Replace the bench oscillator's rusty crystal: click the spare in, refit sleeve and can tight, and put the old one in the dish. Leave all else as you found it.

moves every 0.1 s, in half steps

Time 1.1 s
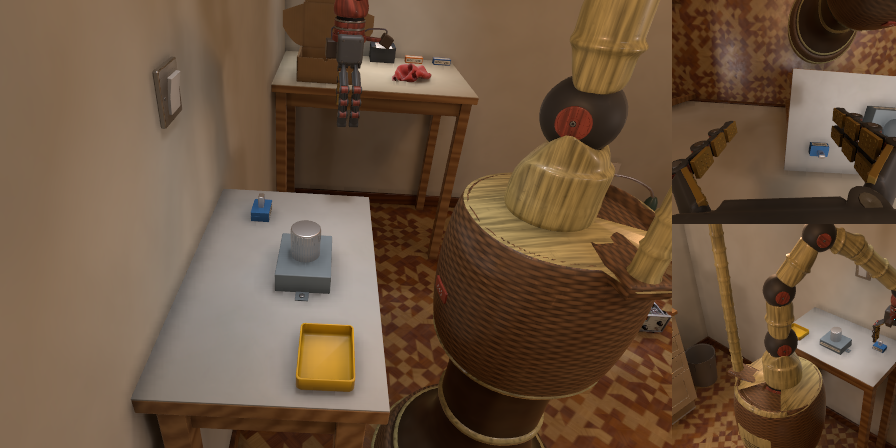C533 R511593501501600500511500401132e578460453

R502496499500500500460
R501498490500510500460
R498500477501524502460
R492500452501534502500
R486500430500536500500
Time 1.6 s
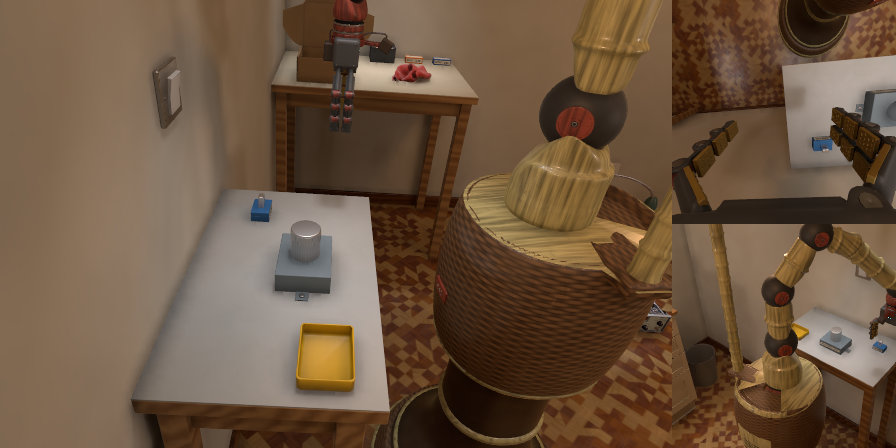C533 R509594494500600501491501400127e578459450

R482502414500536500460
R479506407498536501460
R479506403498536501462
R479506403498536501500
R479506401498536501500
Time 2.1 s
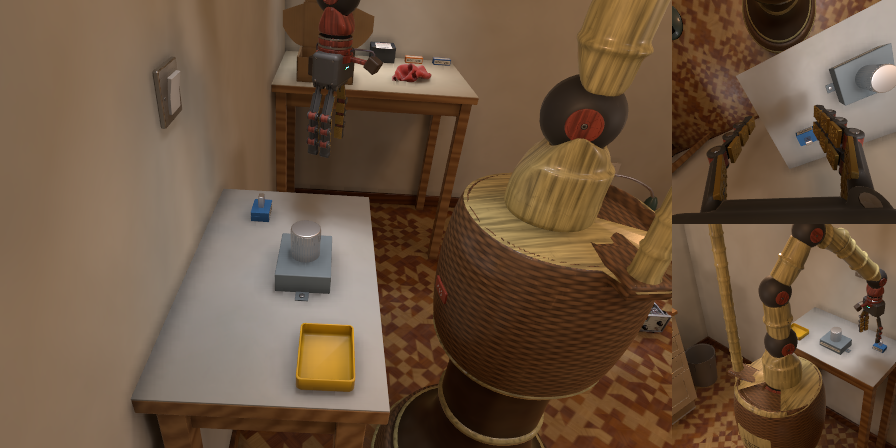C533 R503596469500600501458501409084e578459442

R479506403498536501500
R479506403498536501500
R479506403498536501500
R479506401498536501500
R479506403498536501500
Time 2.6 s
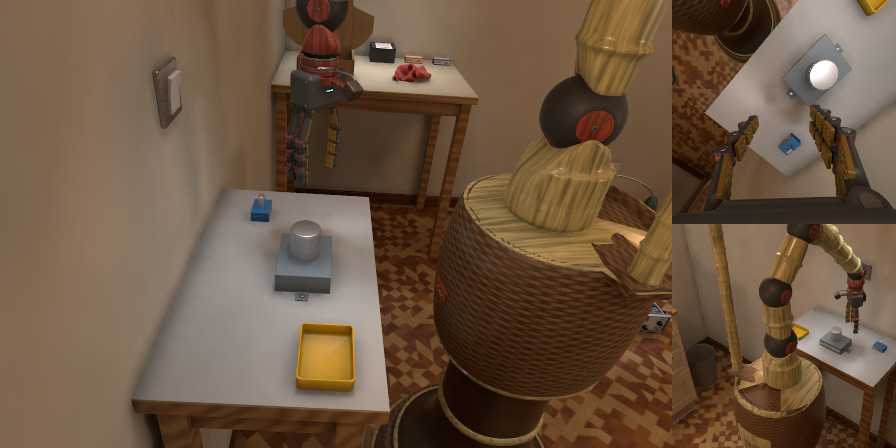C533 R497598446500600502432501426078e575459435

R481506410496536501500
R481506418496536501500
R486504438498536501500
R492502461498536501500
R496498482498526501500
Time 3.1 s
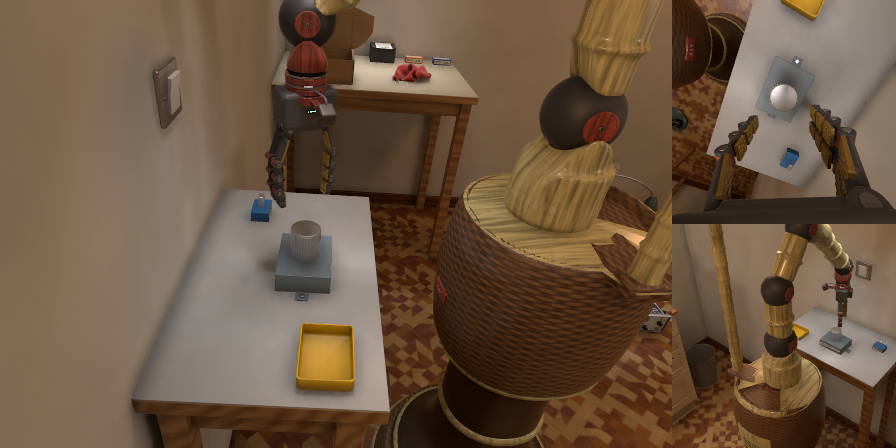C533 R493600426500600501410501456078e571461430

R499498496498512501500
hold
hold
hold
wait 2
R503494503
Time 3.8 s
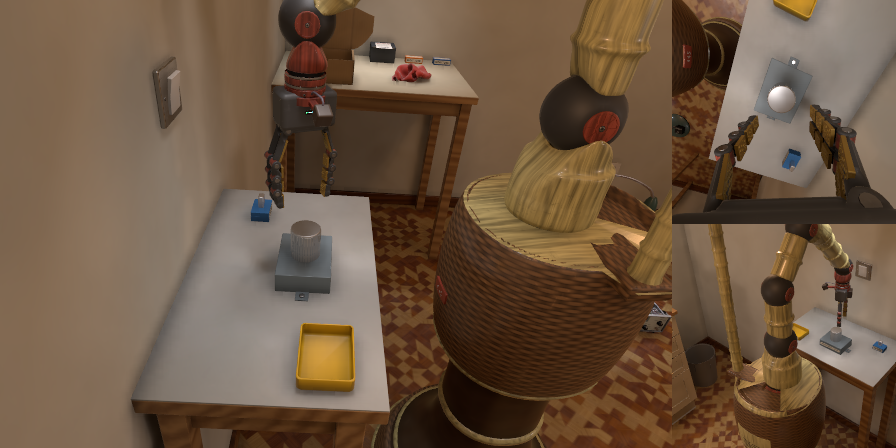C533 R492601425500600500409500458078e571461429

hold
hold
hold
R502496501500502500500
R505496497500514500500
R508498494500526500500
